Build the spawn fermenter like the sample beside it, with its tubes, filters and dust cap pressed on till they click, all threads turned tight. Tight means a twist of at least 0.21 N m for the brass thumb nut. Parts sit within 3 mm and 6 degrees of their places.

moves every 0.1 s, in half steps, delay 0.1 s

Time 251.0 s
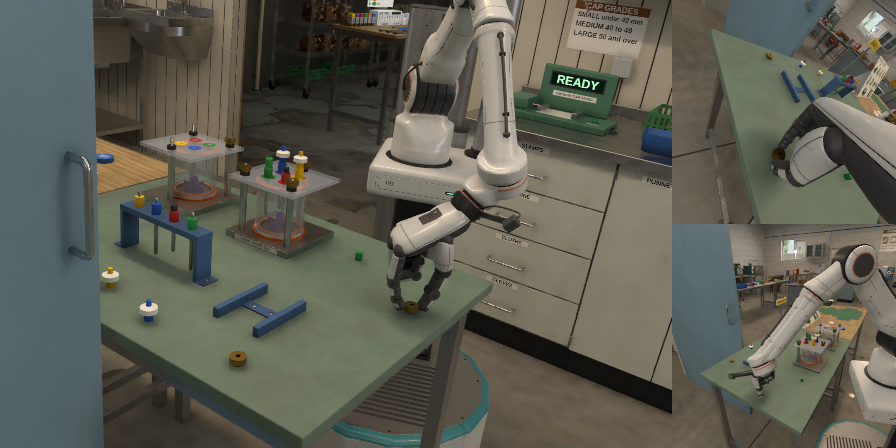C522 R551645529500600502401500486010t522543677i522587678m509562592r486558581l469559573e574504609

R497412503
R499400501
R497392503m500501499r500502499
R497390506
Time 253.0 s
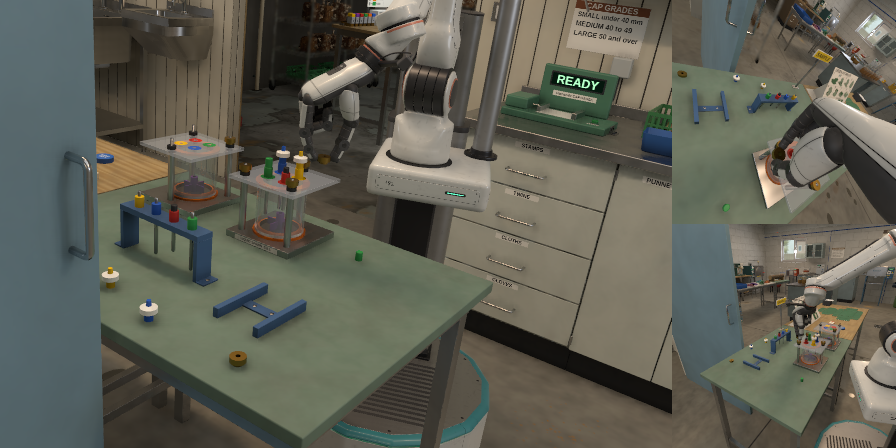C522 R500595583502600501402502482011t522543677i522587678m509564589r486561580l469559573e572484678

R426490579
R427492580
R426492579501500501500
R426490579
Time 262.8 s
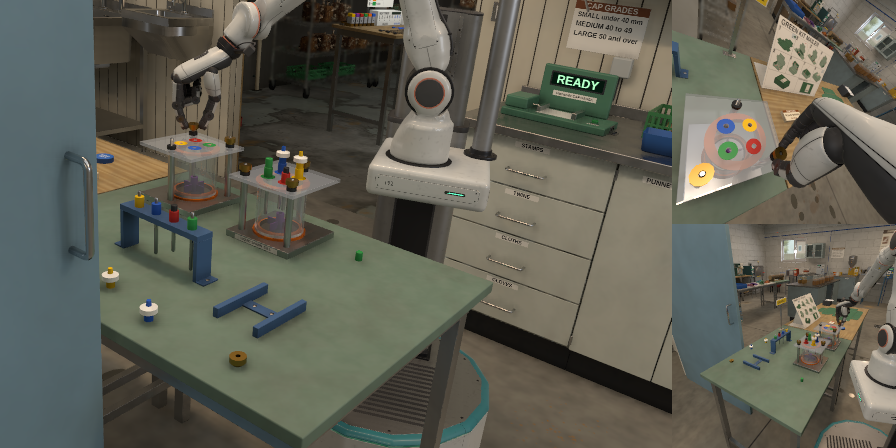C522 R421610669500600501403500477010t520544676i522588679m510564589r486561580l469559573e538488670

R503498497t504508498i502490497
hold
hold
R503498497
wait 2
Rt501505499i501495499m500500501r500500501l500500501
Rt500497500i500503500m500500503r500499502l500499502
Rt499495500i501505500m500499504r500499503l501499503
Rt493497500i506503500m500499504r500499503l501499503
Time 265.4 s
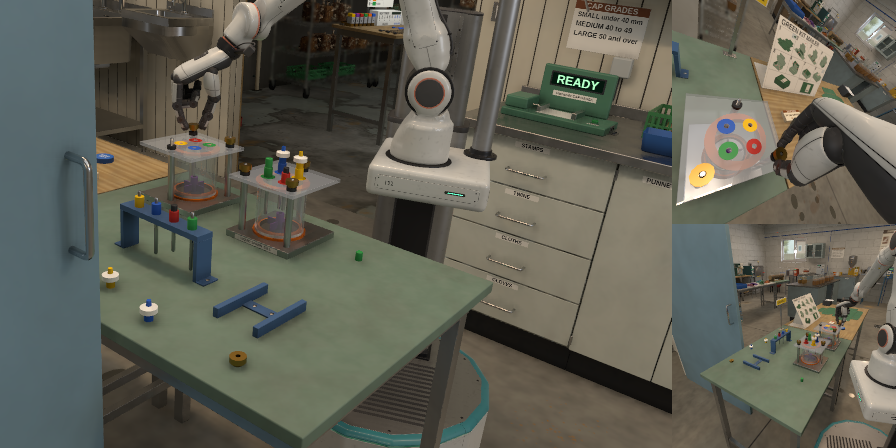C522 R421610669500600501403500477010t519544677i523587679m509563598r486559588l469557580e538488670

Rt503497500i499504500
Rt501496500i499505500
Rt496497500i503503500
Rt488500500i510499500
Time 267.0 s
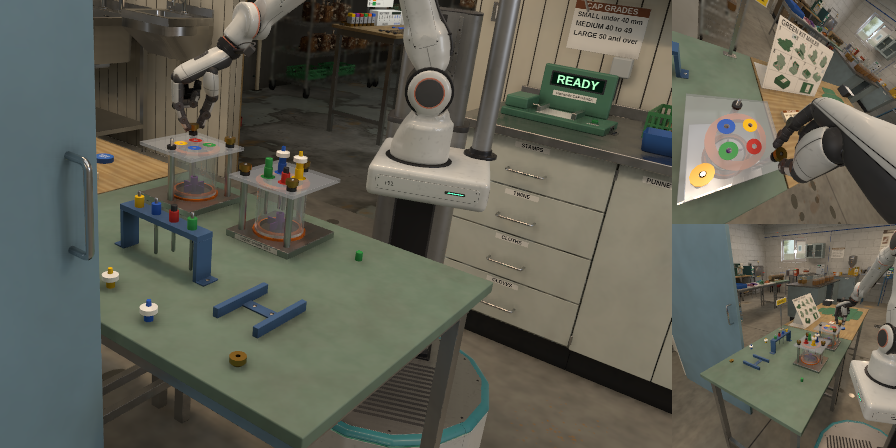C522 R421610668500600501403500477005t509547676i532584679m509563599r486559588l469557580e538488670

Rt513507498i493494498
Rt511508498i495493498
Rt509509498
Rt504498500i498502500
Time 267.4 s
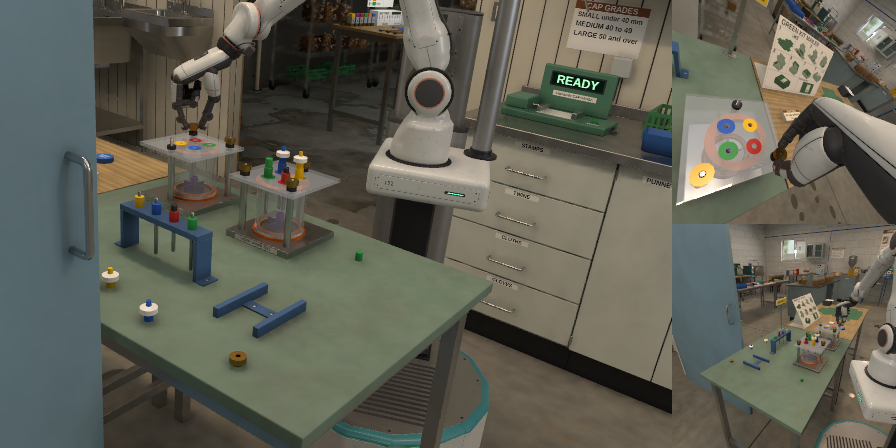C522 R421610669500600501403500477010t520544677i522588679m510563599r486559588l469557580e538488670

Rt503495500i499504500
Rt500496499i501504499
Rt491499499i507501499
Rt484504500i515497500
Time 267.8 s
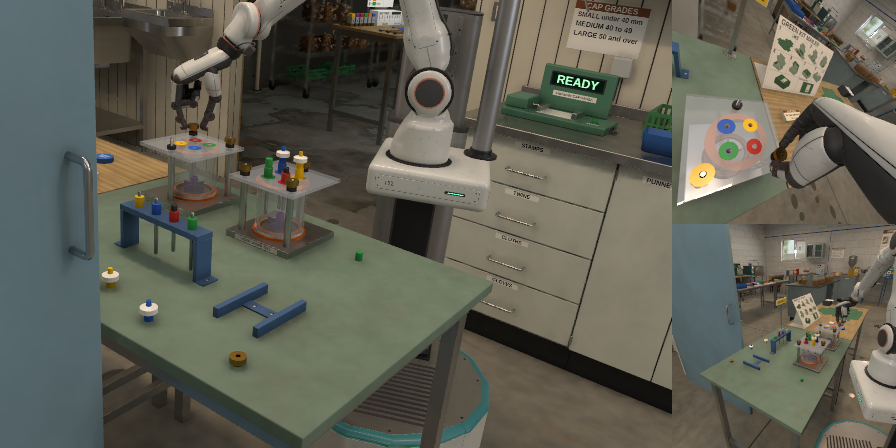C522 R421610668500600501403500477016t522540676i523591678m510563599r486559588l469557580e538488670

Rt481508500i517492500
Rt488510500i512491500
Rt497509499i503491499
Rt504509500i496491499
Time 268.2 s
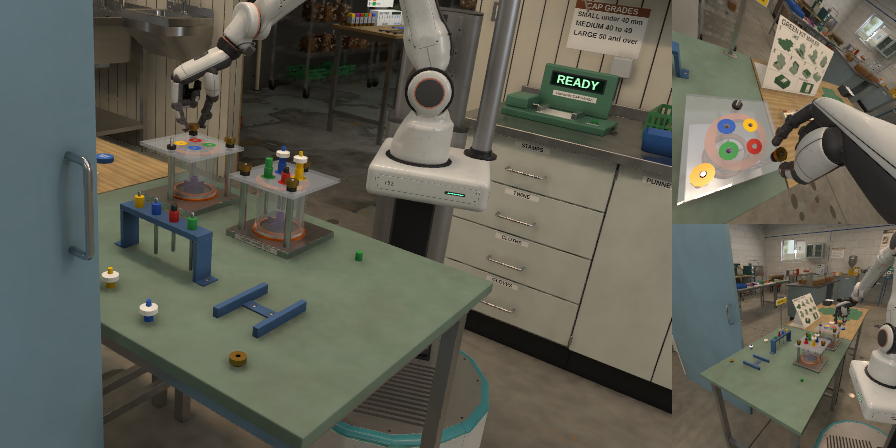C522 R421610668500600501403500477003t502549676i541583678m509563599r486559588l469557580e538488670

Rt507509499i494491498
Rt508505500i496495499
Ri496496498
Rt509503499i495496498
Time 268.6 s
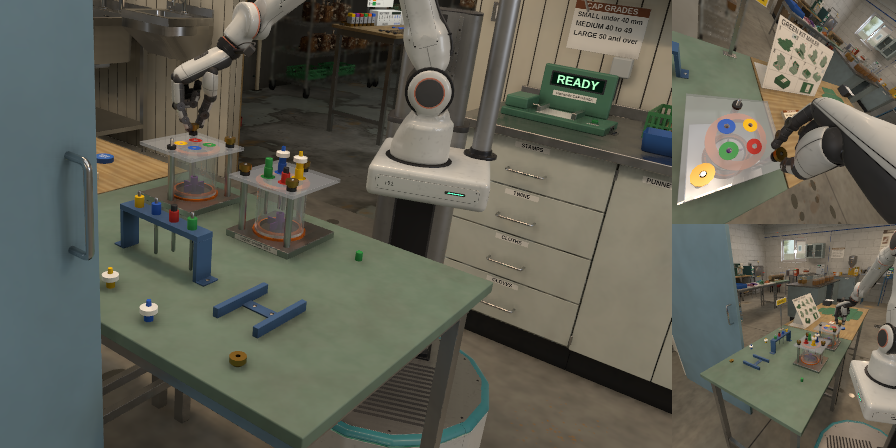C522 R421610668500600501403500477000t504551676i538580678m509563599r486559588l469557580e538488670

Rt511503499i494497498
Rt512504498i493497498
Rt513505498i492496497
Rt513506498i492494498
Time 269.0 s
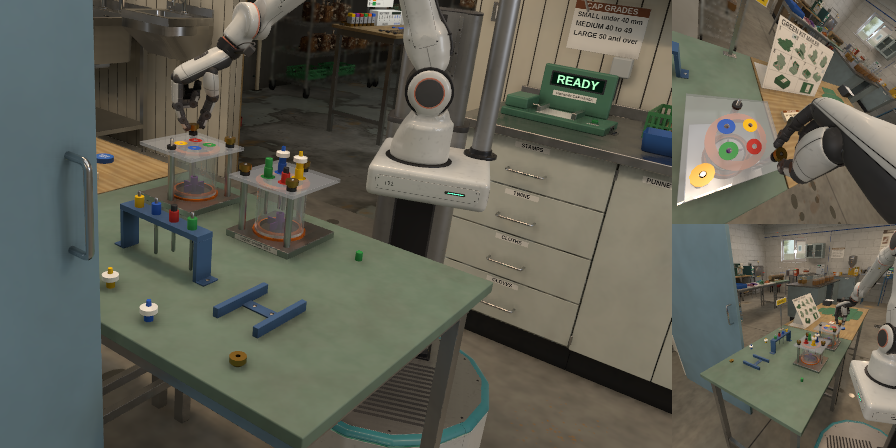C522 R421610668500600501403500477006t511546676i531585679m509563599r486559588l469557580e538488670

Rt512508498i494493498
hold
Rt504500499i498501499
Rt502496499i498504499
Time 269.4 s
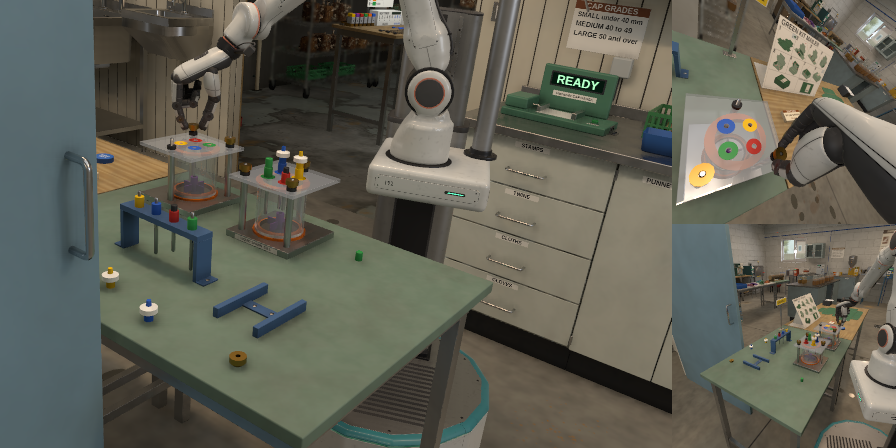C522 R421610669500600501403500477011t521544677i522588679m510563599r486559588l469557580e538488670

hold
Rt495497500i504502500
Rt487502500i512499500
Rt481507500i517494500
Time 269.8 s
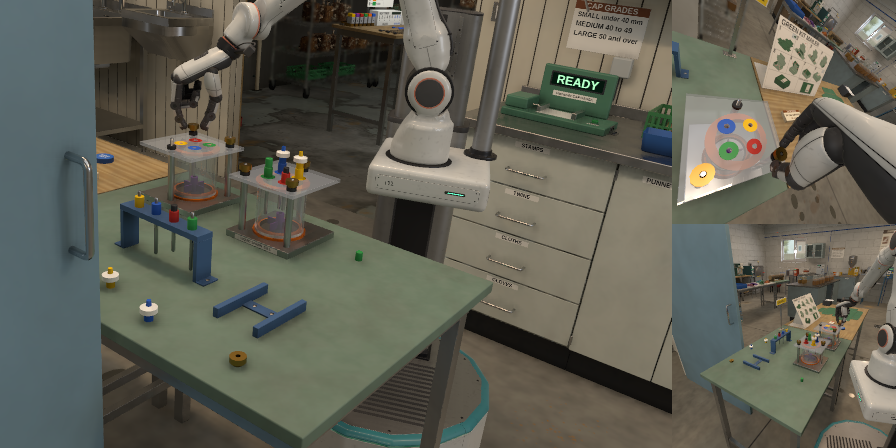C522 R421610668500600501403500477016t519540676i524591678m510563599r486559588l469557580e538488670

Rt484510500i515491500
Rt493509500i507491500
Rt502509500i499491499
Rt507509499i494491498
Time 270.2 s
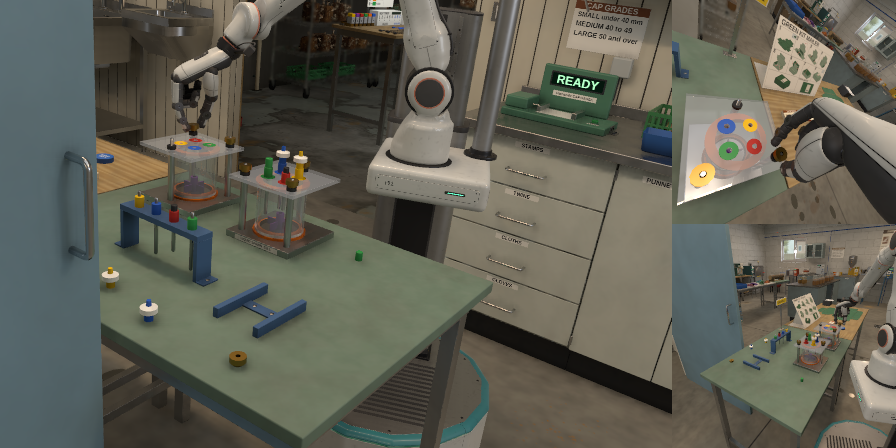C522 R421610668500600501403500477001t502550676i541582678m509563599r486559588l469557580e538488670

Rt508506500
Rt508505500
Rt509504499i496496498
Rt510504499i494496498
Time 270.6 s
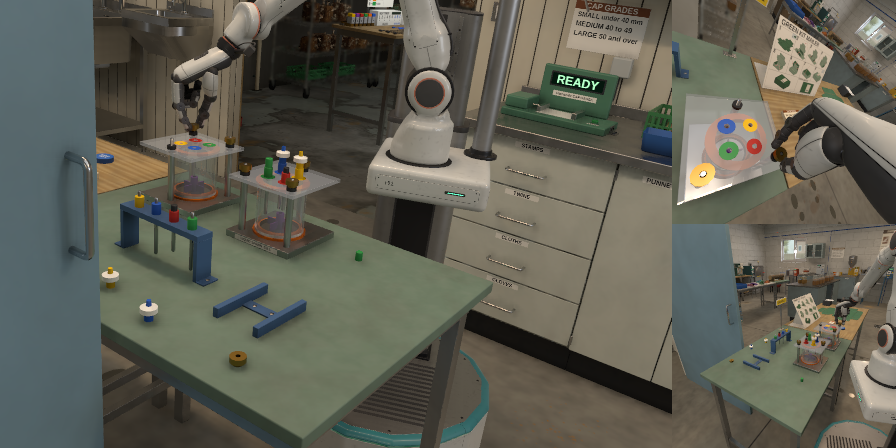C522 R421610668500600501403500477000t504551676i538580678m509563599r486559588l469557580e538488670

Rt512503498i493497498
Rt513504498i492496498
Rt513506498i492495498
Rt512507498i493493498
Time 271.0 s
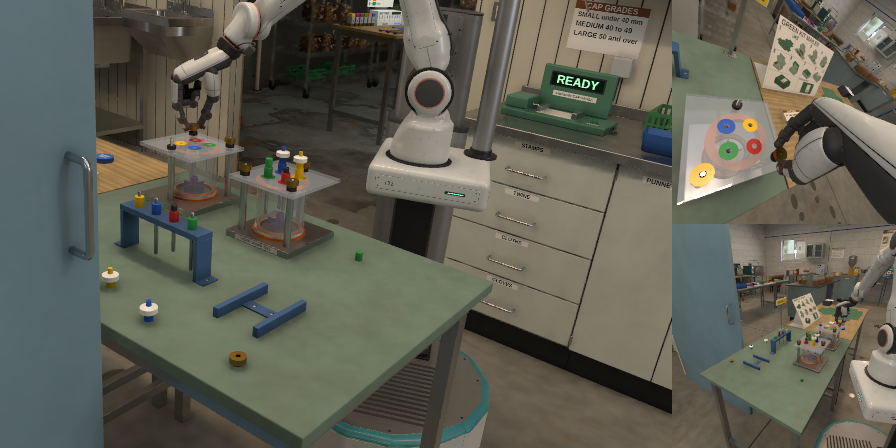C522 R421610669500600501403500477008t513545676i529586679m509563599r486559588l469557580e538488670

Rt510509498i495492498
Rt506500499i497501499
Rt503497499i498503499
Rt502496499i499505499
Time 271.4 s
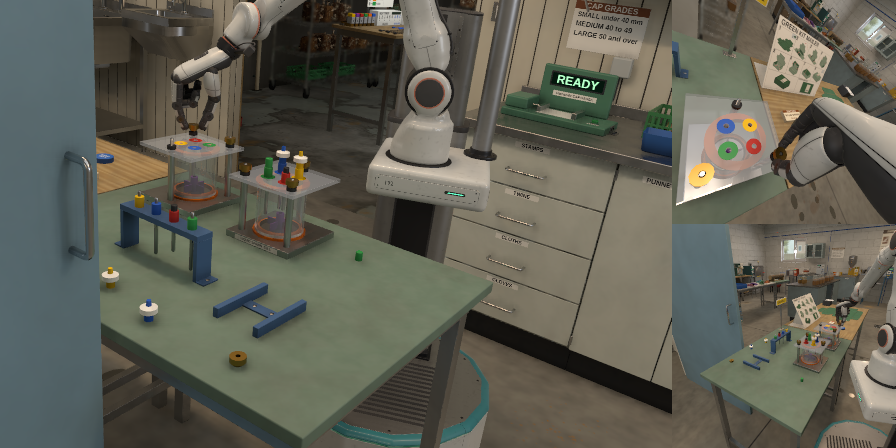C522 R421610669500600501403500477011t522543676i522588679m510563599r486559588l469557580e538488670

Rt498497500i502503500
Rt490499500i509501500
Rt483505500i516495500
Rt482509500i517491500
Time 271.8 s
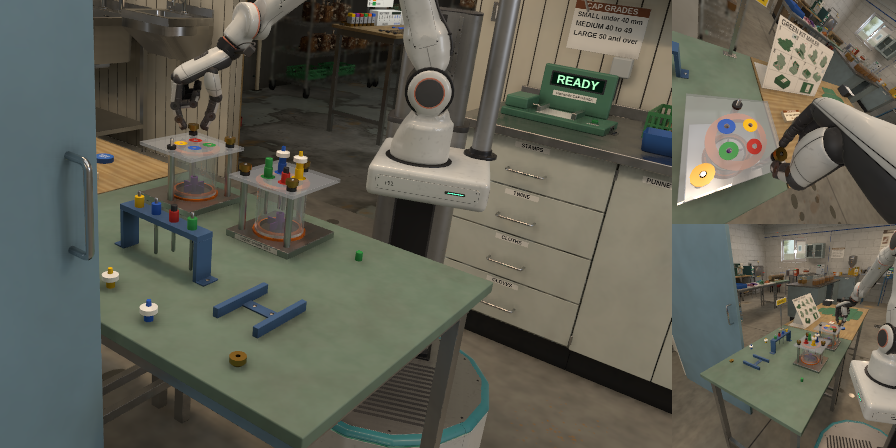C522 R421610668500600501403500477016t516540676i528591678m509563599r486559588l469557580e538488670

Rt489510500i510491500
Rt498509500i501491499
Rt505509499i495491498
Rt507509499i494491498
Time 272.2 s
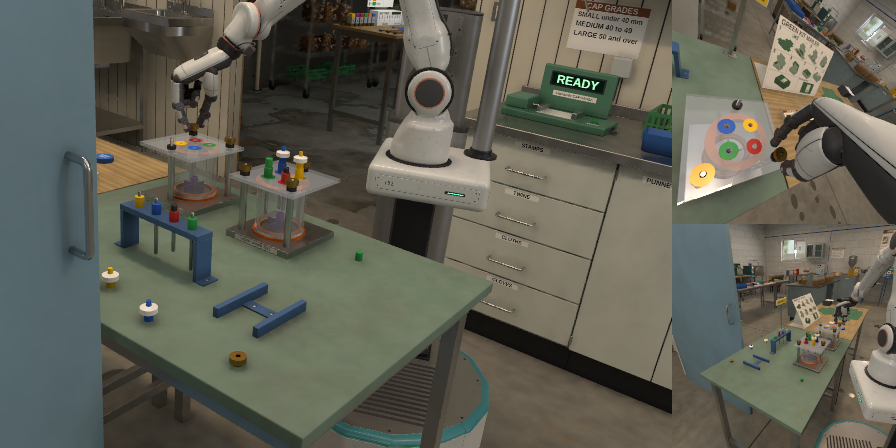C522 R421610668500600501403500477000t503551676i540580678m509563599r486559588l469557580e538488670

R501500499t508505500i496495499
Rt509504500i496496499
Rt510504499i495497498
Rt511504499i494497498
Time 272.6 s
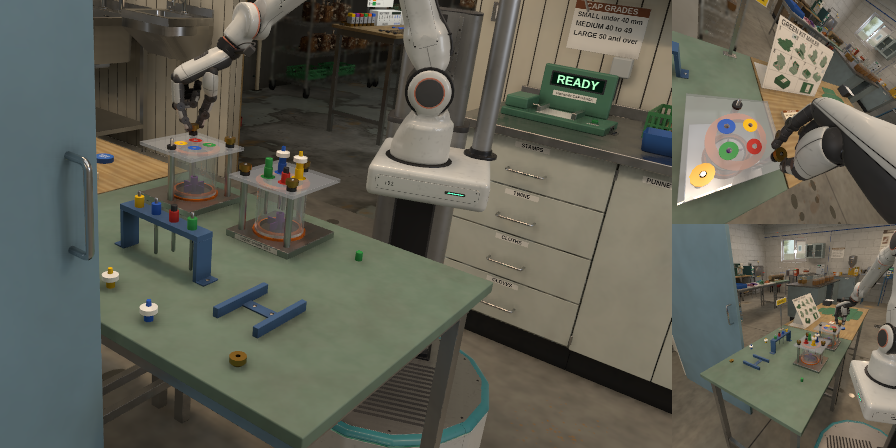C522 R421610668500600501403500477001t505550676i536580679m509563599r486559588l469557580e538488670

Rt512504498i492497497
Rt513505498i492496498
Rt513506498i493494498
Rt511508498i494493498
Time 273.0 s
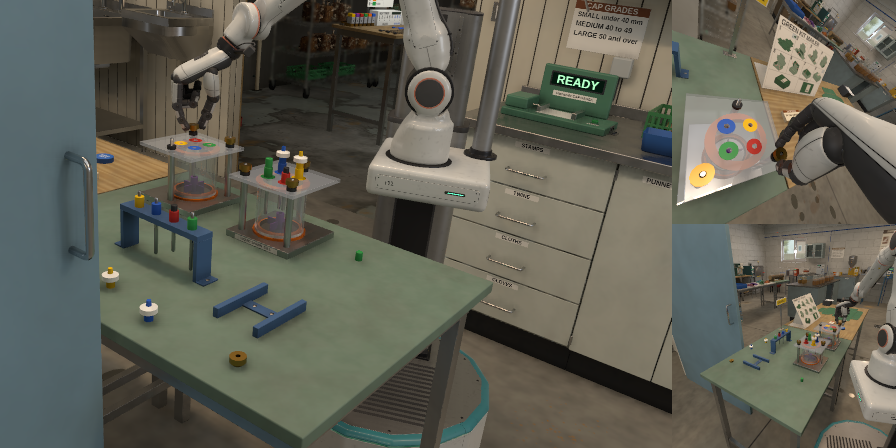C522 R421610668500600501403500477009t514545676i527587679m509563599r486559588l469557580e538488670

Rt509509498i497492498
Rt504499500i498502500
Rt502496499i499504499
Rt501496499i500504499
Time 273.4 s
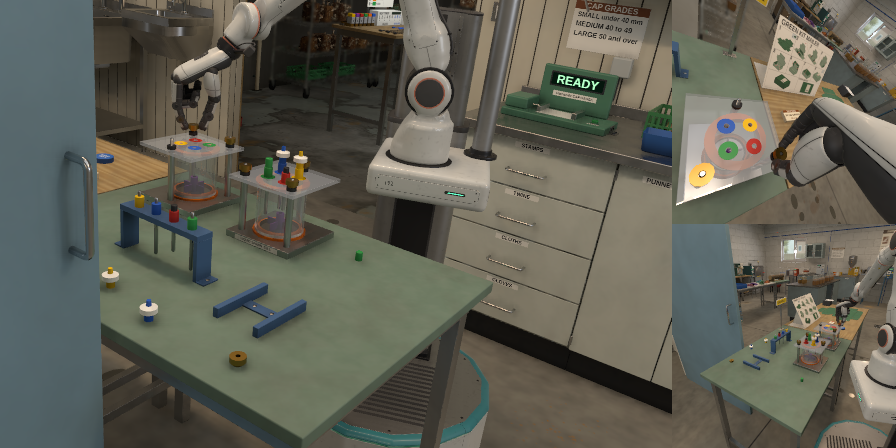C522 R421610669500600501403500477012t522543677i522589679m510563599r486559588l469557580e538488670

Rt494498500i506502500
Rt485502500i513498500
Rt481508500i517493500
Rt486510500i513491500
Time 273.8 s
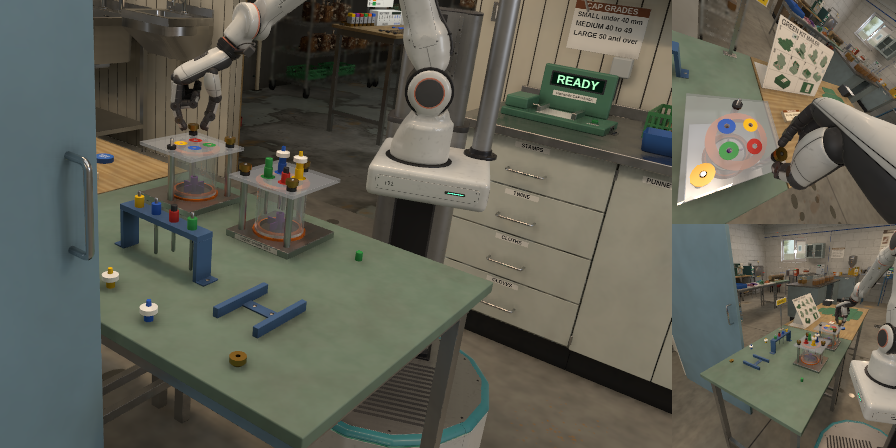C522 R421611668500600501403500477014t511541676i532590678m509563599r486559588l469557580e538488670

Rt495509500i505491500
Rt504509500i498491499
Rt507509499i494490498
Rt508506499i495494498
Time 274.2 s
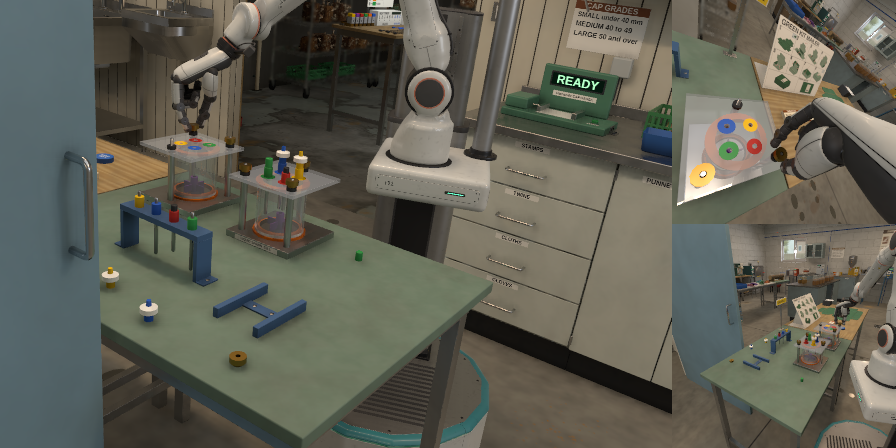C522 R421611668500600501403500477000t503551676i539579678m509563599r486559588l469557580e538488670

Rt508505499i496496498
Rt509504499i496496498
Rt510504499i494497498
Rt512504499i493497498
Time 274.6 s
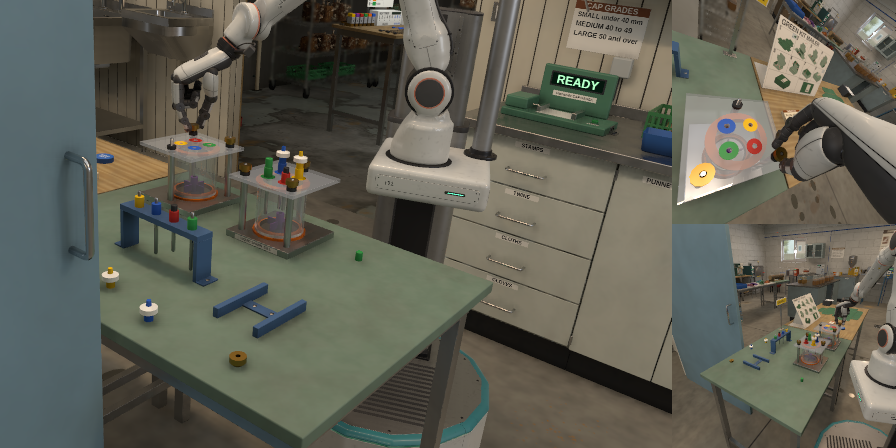C522 R421611668500600501403500477001t506550676i536581679m509563599r486559588l469557580e538488670

Rt513504498i492496497
Rt513506498i493495498
Rt512507497i493493497
Rt510509498i496492498
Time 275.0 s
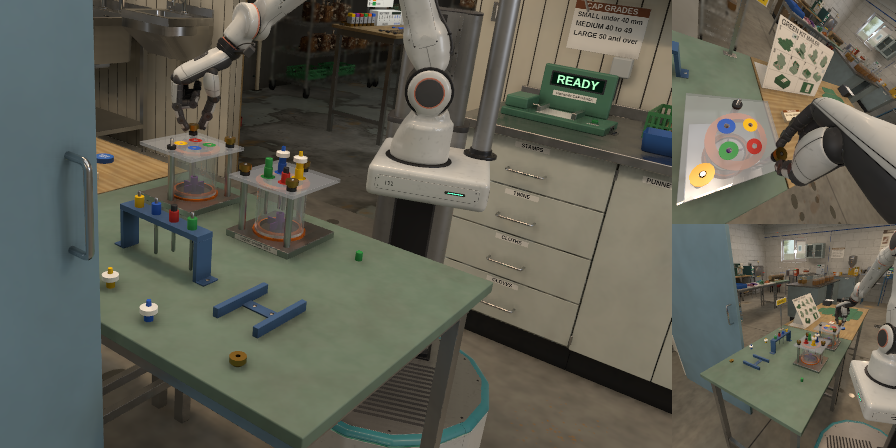C522 R421611669500600501403500477010t516544676i526587679m509563599r486559588l469557580e537488670

Rt505500500i497501500
Rt503497500i499503500
Rt502496499i499504499
Rt497497499i503503499
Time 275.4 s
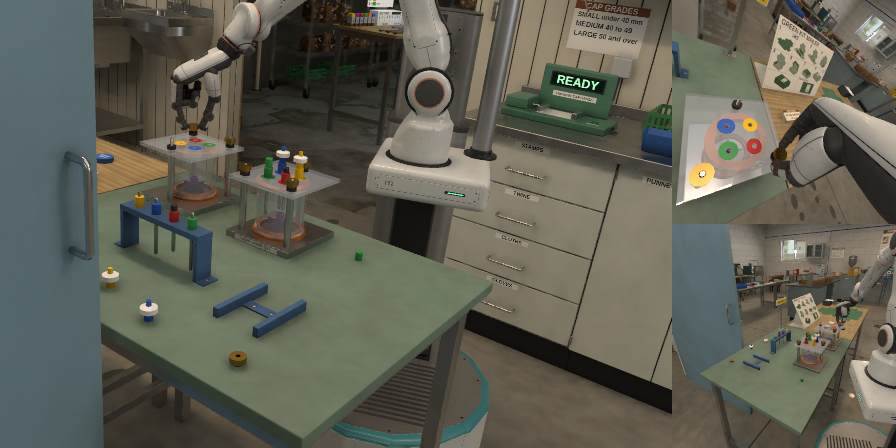C522 R421611668500600501403500477014t522541676i522590679m510563599r486559588l469557580e538488670

Rt488501500i510500500
Rt481506500i516495500
Rt483510500i516491500
Rt491510500i508491500
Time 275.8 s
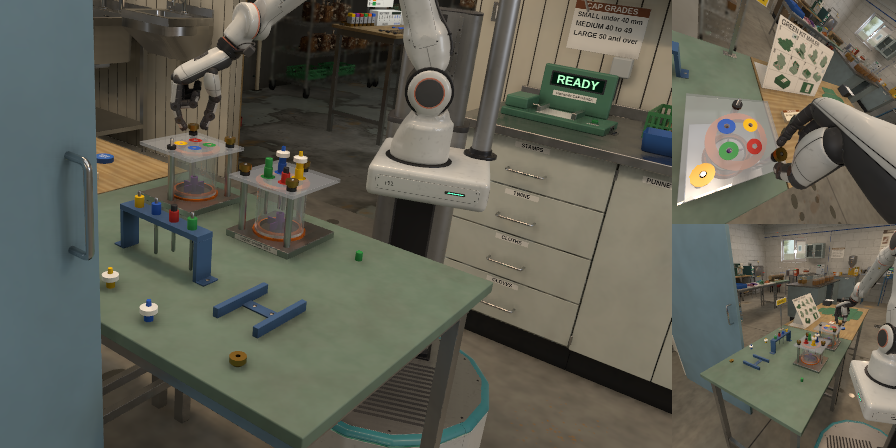C522 R421611668500600501403500477011t507543676i536588678m509563599r486559588l469557580e538488670

Rt500509499i500491499
Rt506509499i495490498
Rt508508499i495491498
Rt508505500i496495499
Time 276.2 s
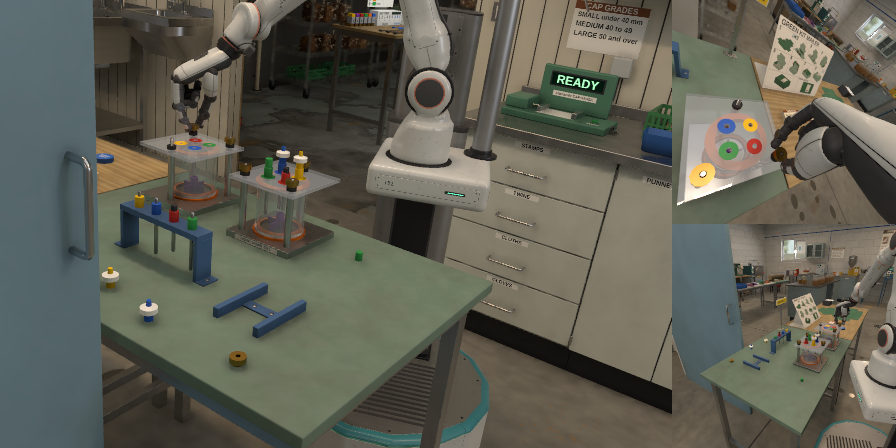C522 R421611668500600501403500477000t503552676i539579678m509563599r486559588l469557580e538488670

Rt509504500i496496499
Rt510503499i495497498
Rt511503499i493497498
Rt513504498i492496497
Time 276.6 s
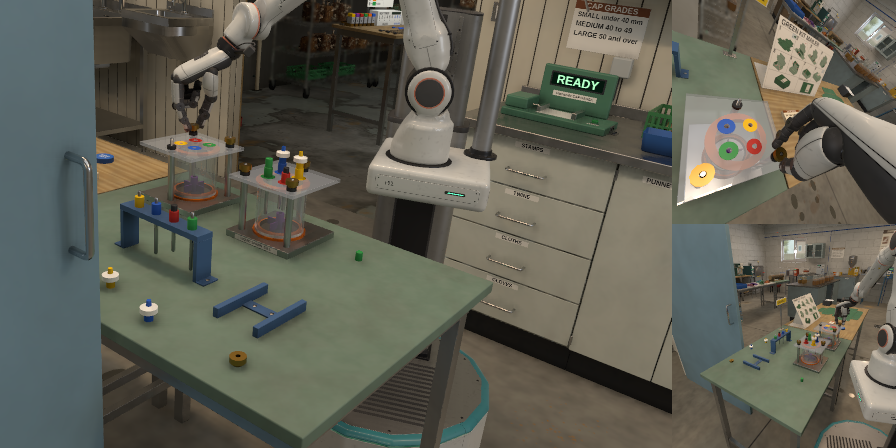C522 R421610668500600501403500477001t506550676i536581679m509563599r486559588l469557580e538488670

Rt514505498i492495497
Rt514507497i493494497
Rt511508498i495492498
Rt508509498
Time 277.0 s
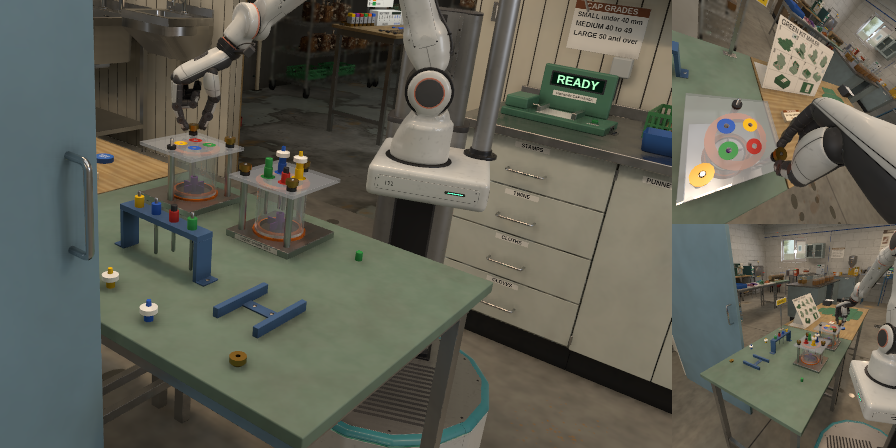C522 R421611669500600501403500477010t518544676i524587678m509563599r486559588l469557580e537488670

Rt503498500i498502500
Rt502495500i499505500
Rt499496500i500504500
Rt492499500i508502500
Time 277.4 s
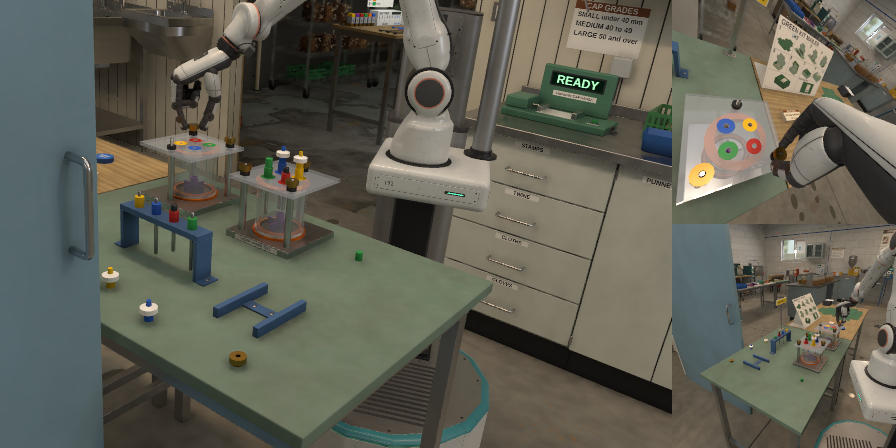C522 R421611668500600501403500477015t522541676i522590679m510563599r486559588l469557580e538488670

Rt484504500i515497500
Rt482509500i517492500
Rt487510499i511491499
Rt497509499i503491499
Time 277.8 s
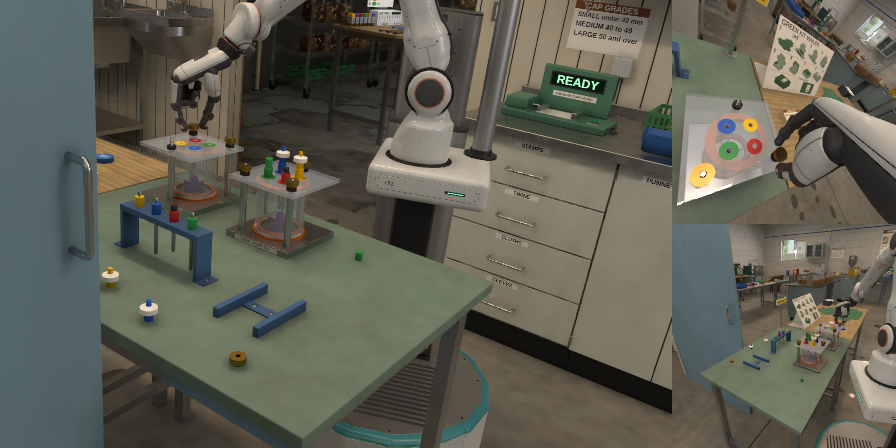C522 R421611668500600501403500477008t504545676i539586679m509563599r486559588l469557580e538488670

Rt505509499i497491498
Rt508509499i495491498
Rt508506500i496495499
Rt508505500i496496499
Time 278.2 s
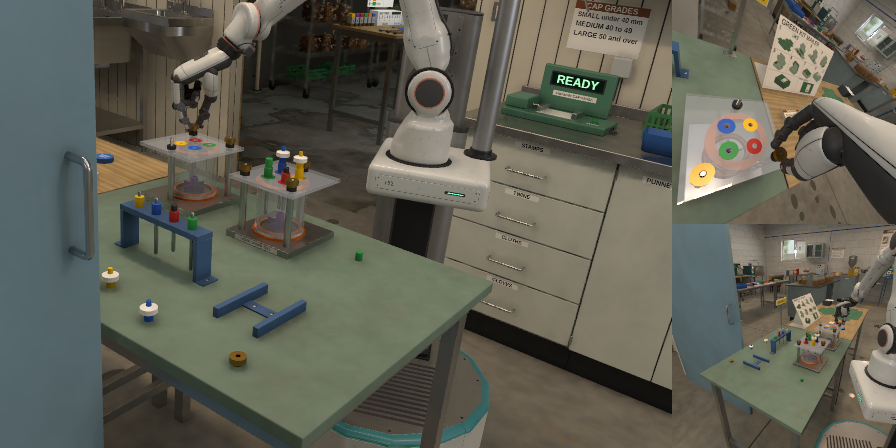C522 R421611669500600501403500477000t504552676i538579678m509563599r486559588l469557580e538488670

R501500499t509504499i495496498
Rt511504499i494497498
Rt512504498i492497497
Rt513505498i492496497
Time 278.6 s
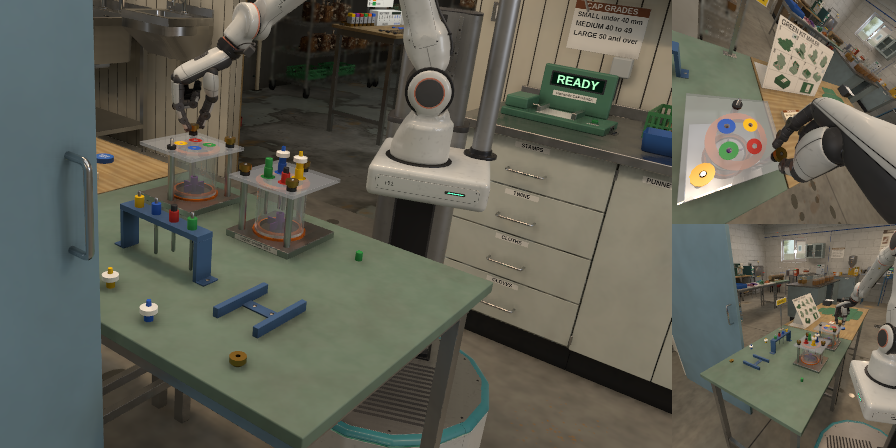C522 R421611668500600501403500477004t508548676i534583679m509563599r486559588l469557580e538488670

Rt513506498i492494498
Rt512507498i494493498
hold
Rt505499500i498501500
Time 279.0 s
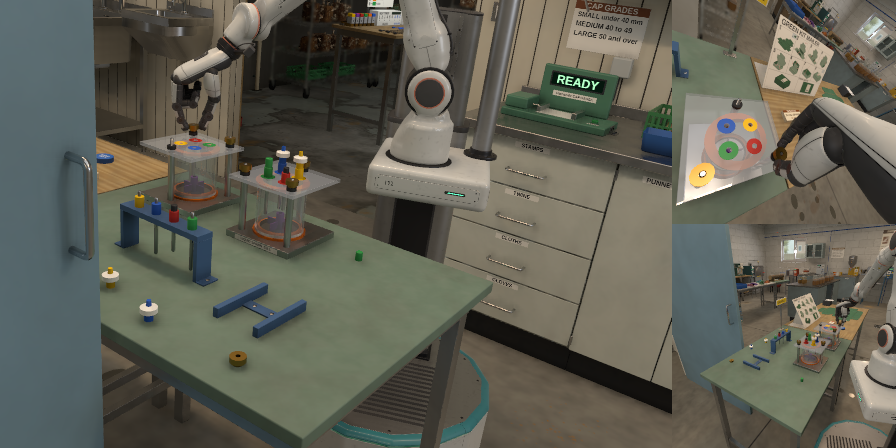C522 R421611669500600501403500477010t520544676i523588679m509563599r486559588l469557580e537488670

Rt503496500i499504500
Rt501496500i499504500
Rt495497499i504503499
Rt487502500i512499500
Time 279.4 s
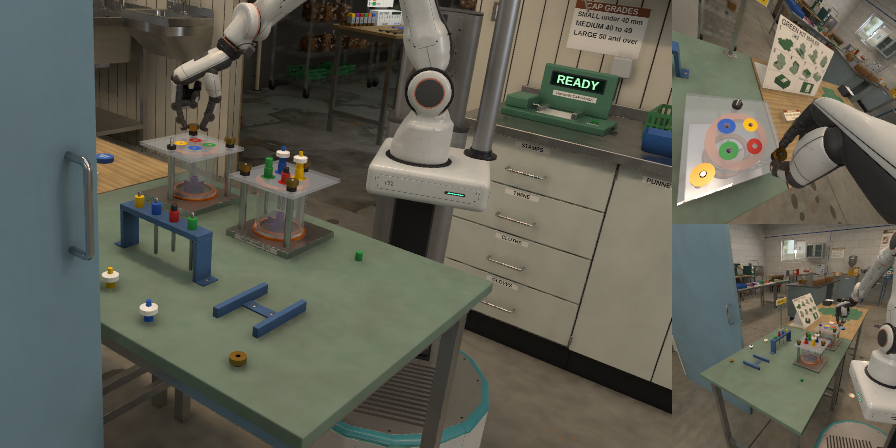C522 R421611668500600501403500477016t522540676i522591679m510563599r486559588l469557580e537488670

Rt482507500i517494500
Rt484510500i515491500
Rt492509499i506491499
Rt501509499i498491498
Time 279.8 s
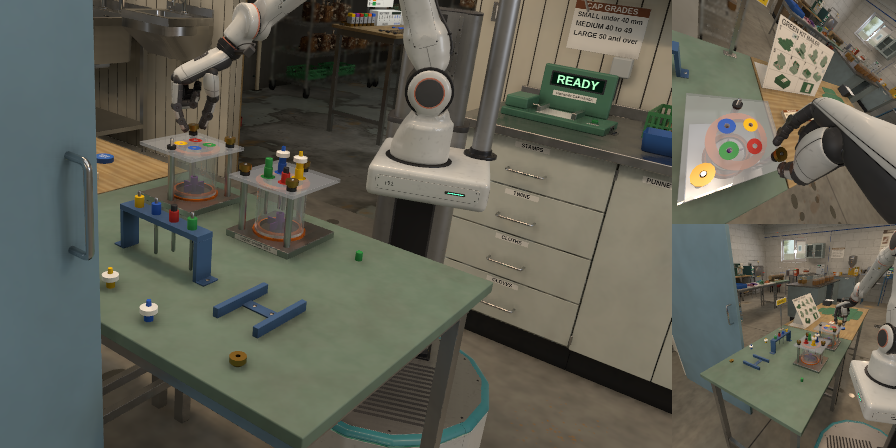C522 R421611668500600501403500477005t502547676i541584679m509563599r486559588l469557580e537488670

Rt507509499i494491498
Rt508506500
Rt508505500i496495499
Rt509504500i496496499
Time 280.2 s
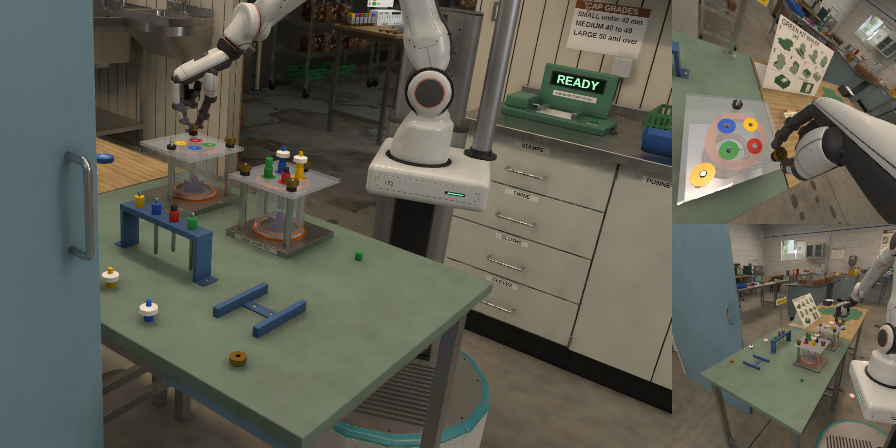C522 R421611668500600501403500477000t504551676i538580678m509563599r486559588l469557580e538488670

Rt510504499i495497498
Rt511504498i493497497
Rt512504498i492496497
Rt513505498i492495498
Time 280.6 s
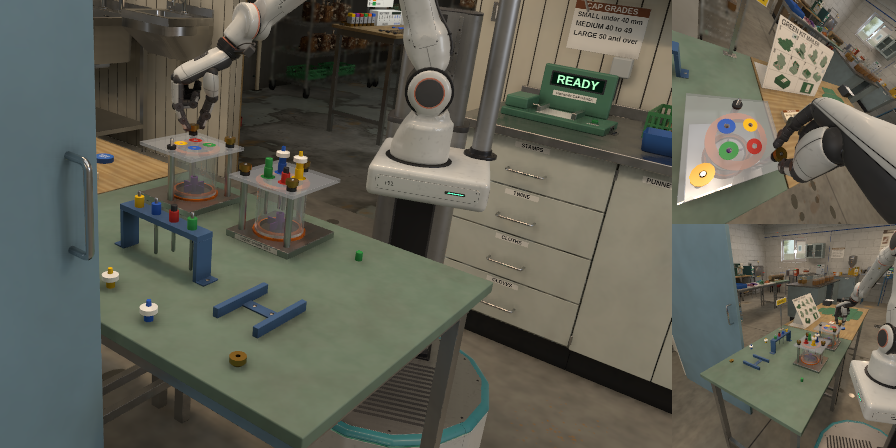C522 R421611668500600501403500477005t510547676i532584678m509563599r486559588l469557580e537488670

Rt512507498i493493498
Rt511508498
Rt506500500i497500500
Rt504498500i499503500
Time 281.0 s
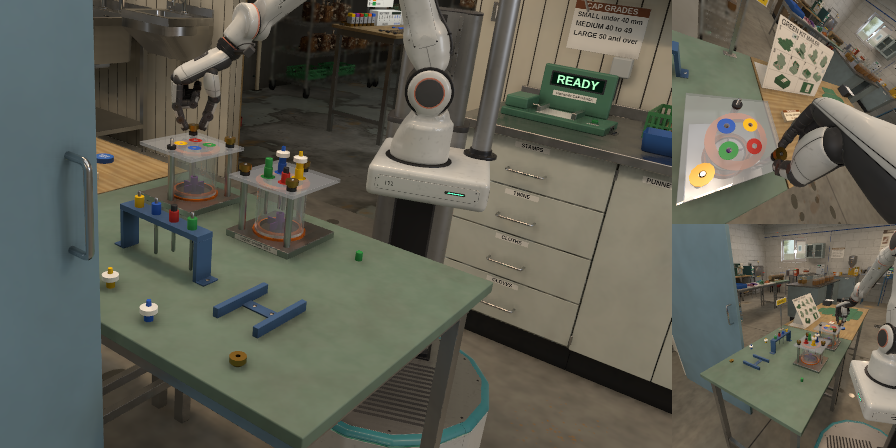C522 R421611669500600501403500477010t520544677i522588679m510563599r486559588l469557580e537488670

Rt502496500i499504500
Rt498497499i502503499
Rt490499499i509501499
Rt482505500i515496500
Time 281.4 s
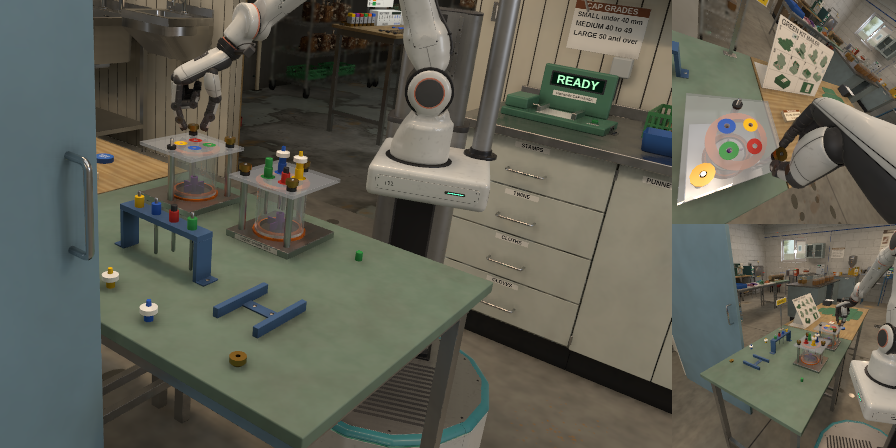C522 R421611668500600501403500477016t521540676i523591678m510563599r486559588l469557580e537488670

Rt482509500i516492500
Rt489510500i510491500
Rt499509499i502491499
Rt506509499i496491498
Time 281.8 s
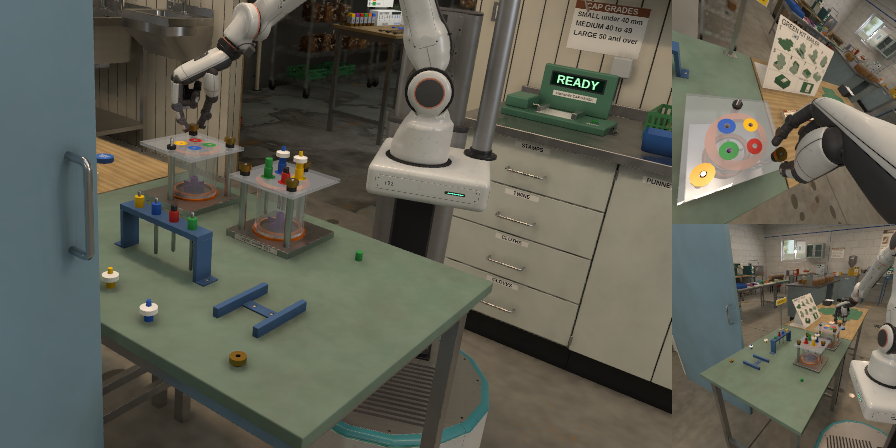C522 R421611668500600501403500477003t502549676i541583678m509563599r486559588l469557580e537488670

Rt507509499i494491498
Rt508505500i496495499
Rt508504500i496496499
Rt510503499i495497498
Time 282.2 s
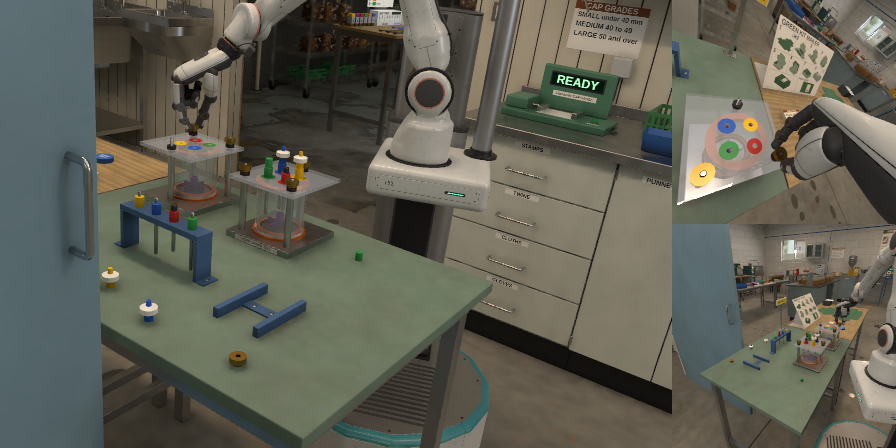C522 R421611668500600501403500477000t504551676i537580678m509563599r486559588l469557580e538488670

Rt511503499i494497498
Rt512504498i492497497
Rt513505498i492496498
Rt513506498i493494498
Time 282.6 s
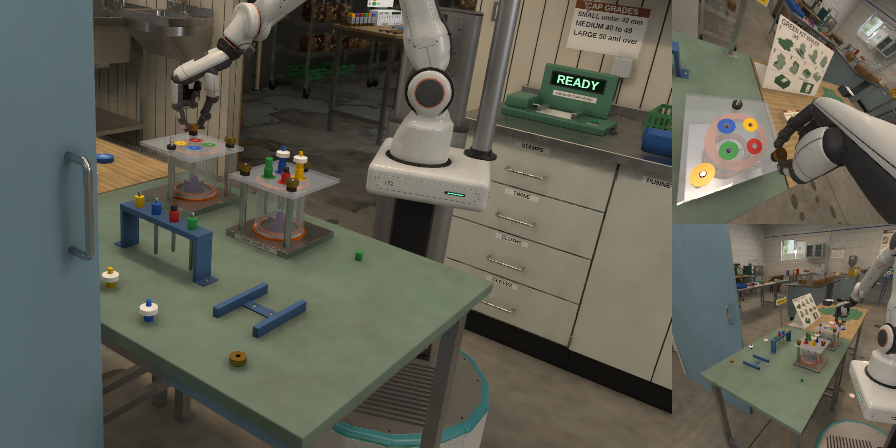C522 R421611668500600501403500477007t511546676i530585678m509563599r486559588l469557580e537488670

Rt512508498i495493498
hold
Rt504499500i497501500
Rt502496499i498504500
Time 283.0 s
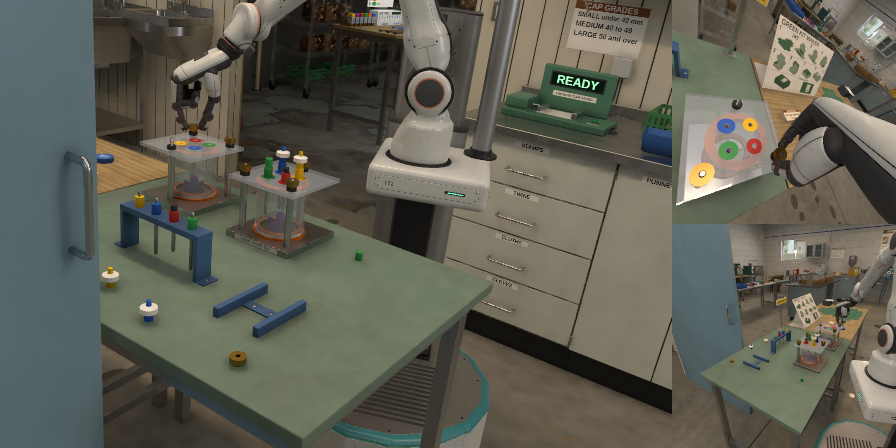C522 R421611669500600501403500477011t521544677i523588679m509563599r486559588l469557580e537488670

Rt500496499
Rt494498499i506502499
Rt486503500i514498500
Rt482508500i518493500
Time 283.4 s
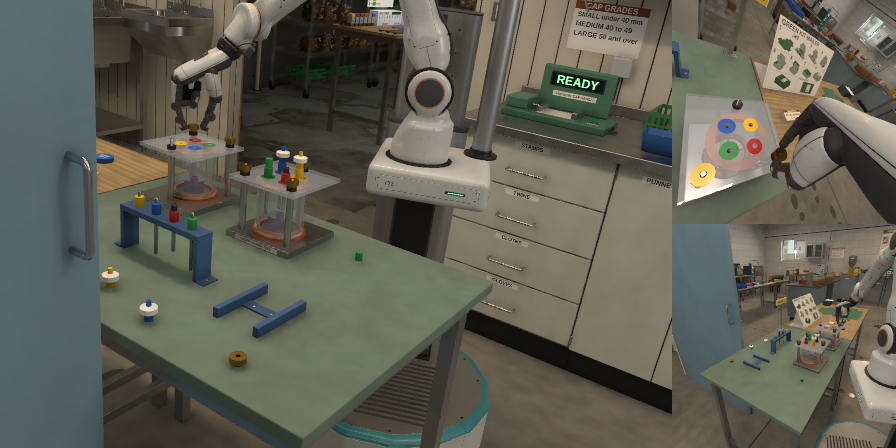C522 R421611668500600501403500477016t520540676i523591678m510563599r486559588l469557580e537488670

Rt486510500i513491500
Rt494509500i504491499
Rt503509500i497491499
Rt507509499i494491498
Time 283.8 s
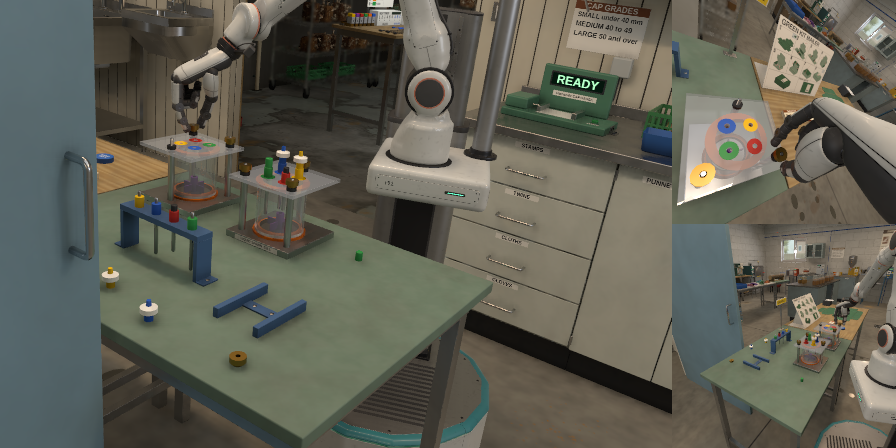C522 R421611668500600501403500477000t502550676i540581678m509563599r486559588l469557580e537488670

Rt508506500i496494499
Rt508504499i496495498
Rt509504499i496496498
Rt510503499i494497498
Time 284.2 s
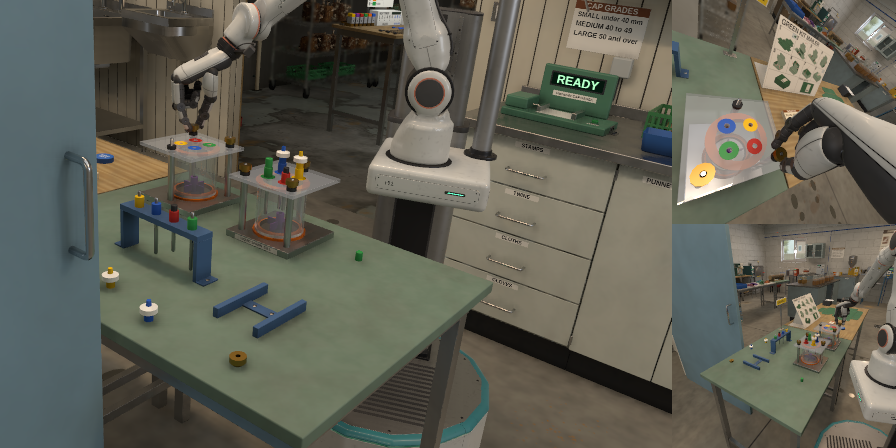C522 R421611668500600501403500477000t505551676i537580679m509563599r486559588l469557580e537488670

Rt512504499i493497498
Rt513504498i492496497
Rt513506498i492494497
Rt512507497i493493497
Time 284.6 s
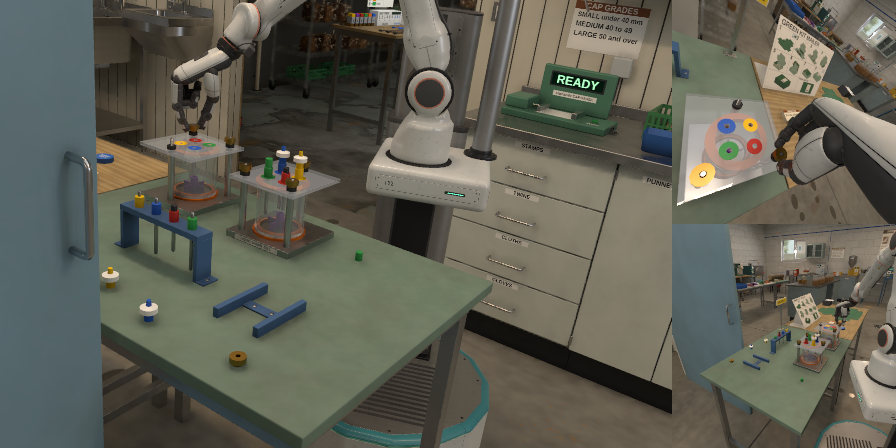C522 R421611668500600501403500477009t513545676i528586679m509563599r486559588l469557580e537488670

Rt510509498i496492498
Rt505500500i498501500
Rt503497500i499503500
Rt501496500i499504500
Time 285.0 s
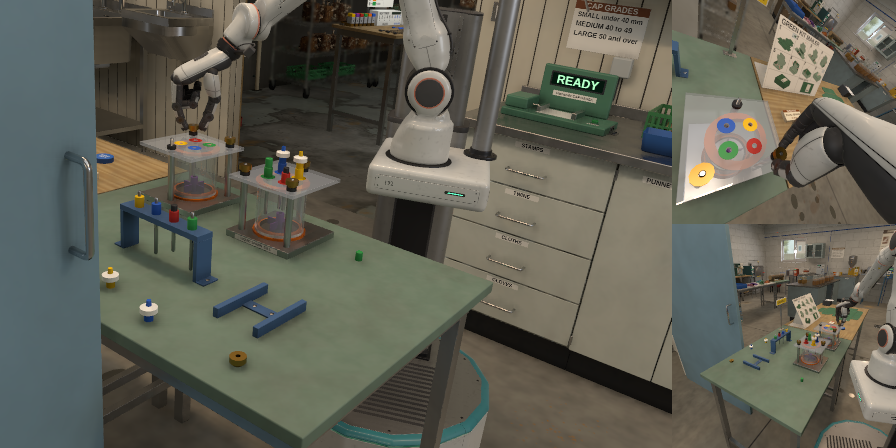C522 R421611669500600501403500477012t521543676i522589679m510563599r486559588l469557580e537488670

R501500499t497497500i503503500
Rt488500500i510500500
Rt482506500i516495500
Rt483510500i516491500
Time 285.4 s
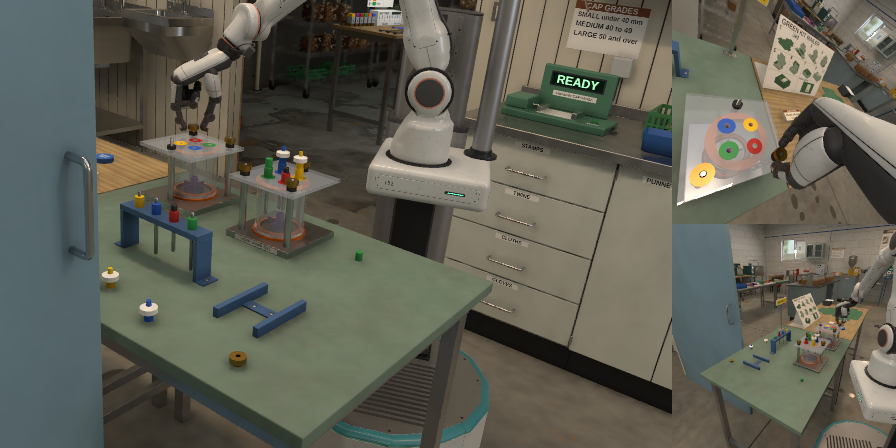C522 R421611668500600501403500477015t514540676i529591679m509563599r486559588l469557580e537488670

Rt491510499i509491499
Rt500509499i500491499
Rt507509499i495491498
Rt508508499i495491498
